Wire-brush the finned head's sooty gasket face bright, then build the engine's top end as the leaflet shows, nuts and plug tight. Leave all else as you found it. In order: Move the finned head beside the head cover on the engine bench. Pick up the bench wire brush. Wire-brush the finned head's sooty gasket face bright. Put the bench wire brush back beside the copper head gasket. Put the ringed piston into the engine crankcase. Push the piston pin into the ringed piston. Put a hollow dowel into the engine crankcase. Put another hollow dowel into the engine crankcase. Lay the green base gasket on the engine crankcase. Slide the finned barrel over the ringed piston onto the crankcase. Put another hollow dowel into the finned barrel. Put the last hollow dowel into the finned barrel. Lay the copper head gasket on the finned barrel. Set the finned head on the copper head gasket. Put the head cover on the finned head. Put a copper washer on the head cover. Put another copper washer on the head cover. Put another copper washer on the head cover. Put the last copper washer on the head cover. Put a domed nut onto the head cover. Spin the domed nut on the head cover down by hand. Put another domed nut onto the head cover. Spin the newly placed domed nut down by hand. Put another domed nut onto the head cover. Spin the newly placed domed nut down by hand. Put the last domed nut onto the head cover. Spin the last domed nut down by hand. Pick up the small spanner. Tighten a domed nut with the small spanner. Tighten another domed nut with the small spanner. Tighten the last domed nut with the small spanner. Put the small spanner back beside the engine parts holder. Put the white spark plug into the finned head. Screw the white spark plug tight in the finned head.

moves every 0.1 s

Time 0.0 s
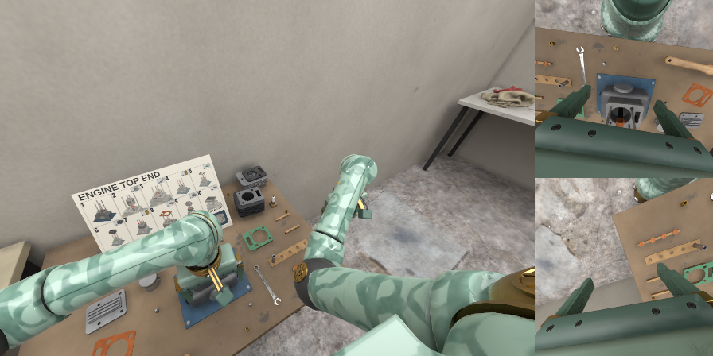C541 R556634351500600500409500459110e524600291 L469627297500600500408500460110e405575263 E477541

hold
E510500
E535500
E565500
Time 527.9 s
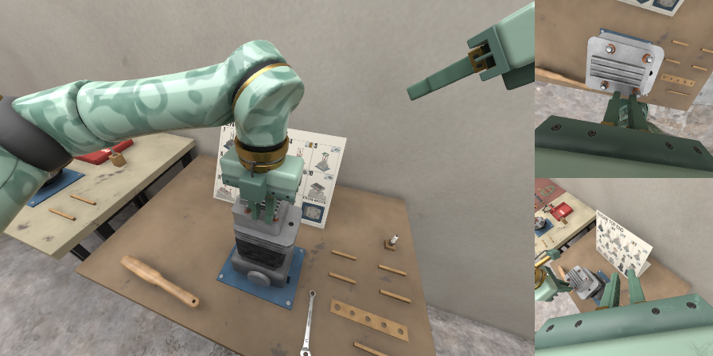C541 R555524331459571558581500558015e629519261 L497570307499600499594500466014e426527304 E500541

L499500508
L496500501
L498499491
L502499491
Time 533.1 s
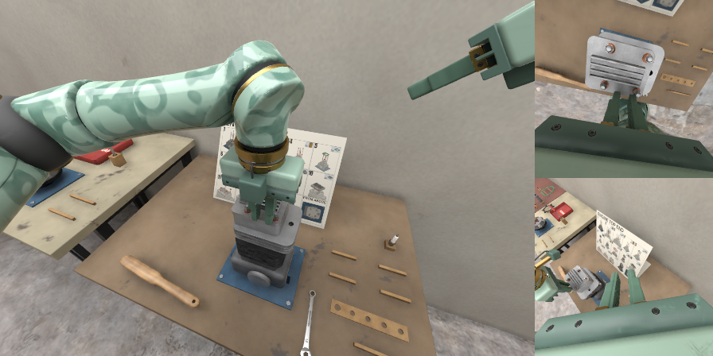C541 R555524331459571558581500558015e629519261 L497570306500600499594500466015e426527304 E500541

L500500510
L497500505
L498500494
L501499490
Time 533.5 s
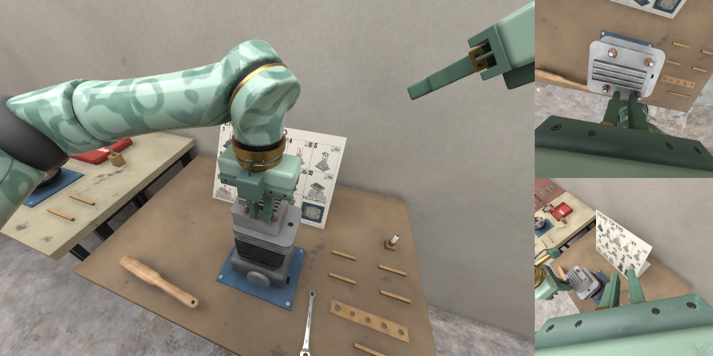C541 R555525331459571558581500558015e628519260 L496571307500600499594500466015e425527303 E500541

L504499499
L506499508
L501499509
L497499503
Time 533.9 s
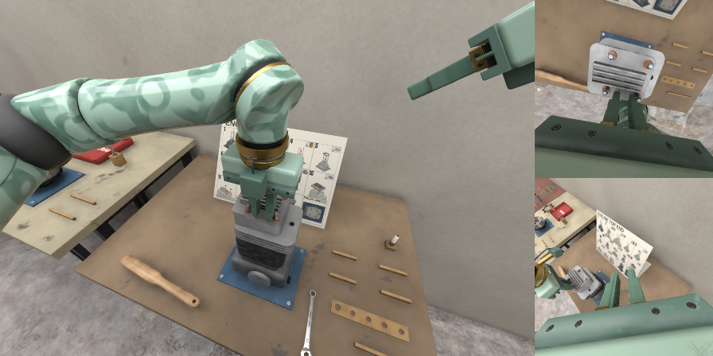C541 R555524331459571558581500558015e629519260 L497571308500600499594500466016e426526303 E500541

L498499493
L501500490
L504500499
L505500509
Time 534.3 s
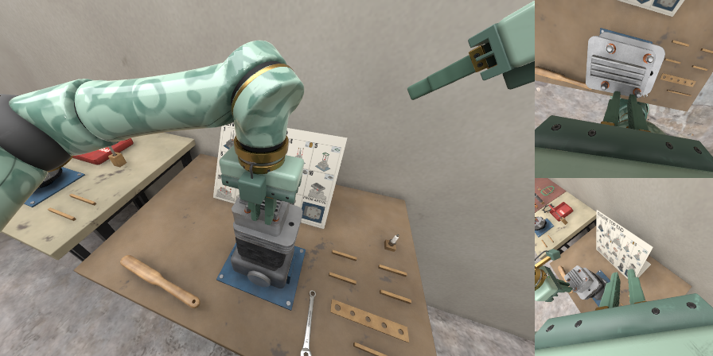C541 R555524331459571558581500558015e629519261 L497571306499600499594500466014e426527304 E500541

L501500509
L497500503
L498500493
L501499491
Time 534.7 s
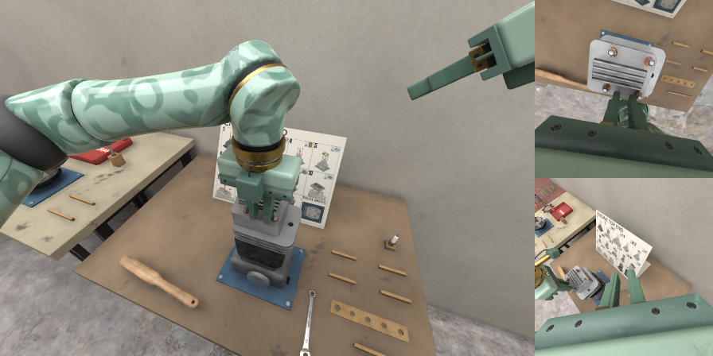C541 R555525331459571558581500558015e628519260 L496571306500600499594500466016e424527303 E500541

L504499500
L506499509
L500500509
L497500502
